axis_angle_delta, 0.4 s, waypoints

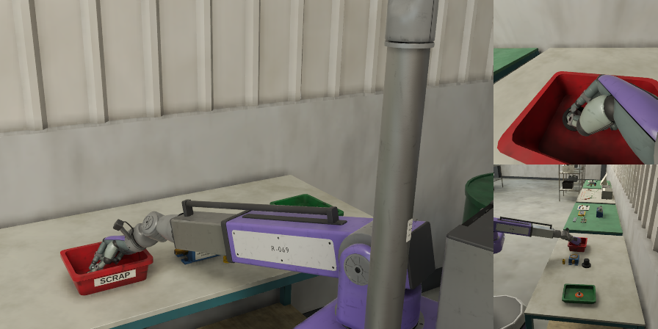R 833 123 34, 22 65 -73, 95 -32 0, 0, tips 16 41 121, 16 63 122, 7 33 70, -8 29 64, -17 31 56. Camera -368 817 759, 65 -70 -31, -73 -68 1

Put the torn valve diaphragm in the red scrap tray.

position: 0.0 0.0 -0.5; rotation: -0.87 0.49 -0.10 0.2; thumb: 0.0 -0.1 0.0; index: 0.0 0.1 0.0; middle: 0.0 0.0 0.0; ring: 0.0 0.1 0.0; little: 0.1 0.0 0.0
